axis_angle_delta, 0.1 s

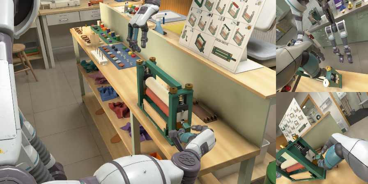R 529 -319 88, 14 94 -30, 99 -13 6, 12, tips 22 35 153, 23 81 154, 9 54 92. L 504 47 294, 0 -1 -100, 84 54 0, 32, tips 22 -32 153, 34 -84 155, 9 -84 155. Base. Camera 77 -1001 672, 32 82 -47, 92 -38 -4

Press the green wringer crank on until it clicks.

right position: 0.1 0.7 -0.2; gripper: 1.0; thumb: 0.0 0.2 0.1; index: 0.0 -0.1 0.1; middle: 0.0 0.0 0.1
left position: 0.0 0.0 0.0; gripper: 3.2; thumb: 0.0 0.0 0.0; index: 0.0 0.0 0.0; middle: 0.0 0.0 0.0
base: 0.0 0.0 0.0
